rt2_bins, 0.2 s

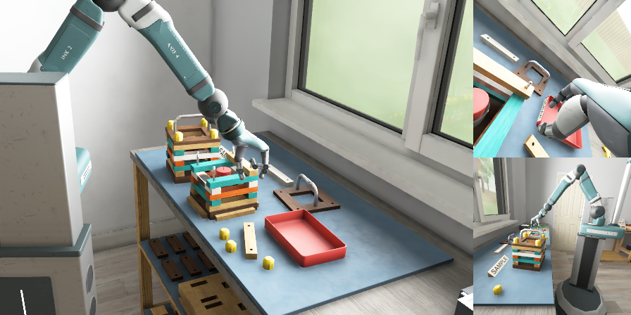R 144 -528 156, -4 -1 -100, 18 -98 0, 23, tips 15 20 124, 15 73 125, 7 44 74. Base. Camera -1079 -396 714, 92 -7 -38, -6 -100 3

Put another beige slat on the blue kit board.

0 161 131 138 127 127 143 194 128 128 128 128 128 128 128 128 128 128 128 128
